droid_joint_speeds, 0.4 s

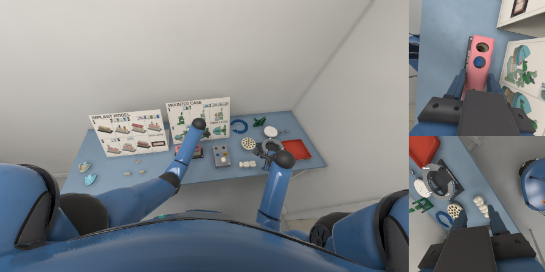R joints 16 -9 128 0 -99 90, 417 -312 1014, 33 -10 -94, -90 26 -34, 50. L joints -19 21 79 -16 -109 115, 528 128 954, -6 30 -95, 98 19 0, 51. Torso joints 803. Base. Camera 103 4 1717, 56 4 -83, 6 -100 0

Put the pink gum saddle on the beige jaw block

[0.00, 0.00, -0.01, 0.00, 0.00, 0.00, 0.47, -0.01, 0.01, -0.08, 0.01, 0.05, 0.04, 0.56, 0.000, 0.000, 0.000, 0.000]
